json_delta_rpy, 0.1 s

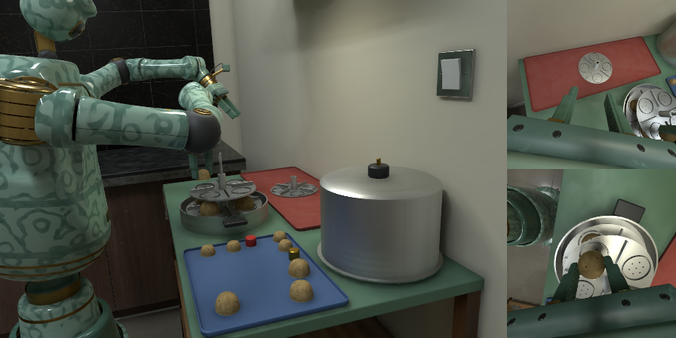R 413 82 131, -1 0 -100, 86 51 -1, 40. L 569 297 268, 57 -31 -76, -48 -88 0, 44. Base. Camera 279 -996 399, 25 94 -24, 96 -27 -6

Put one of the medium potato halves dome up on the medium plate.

{"right": {"grip": 0.28}}
